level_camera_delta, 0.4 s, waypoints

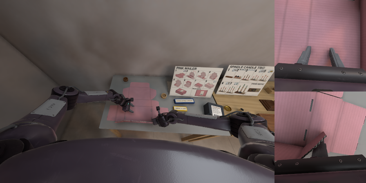R 172 798 239, 2 95 31, 96 -10 26, 0. L -44 805 343, 50 86 -2, -5 0 -100, 49. Base. Camera 823, 0 83 56, 100 0 0

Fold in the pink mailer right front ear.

R485500515483509502501 L498510499500500501500 B500500500
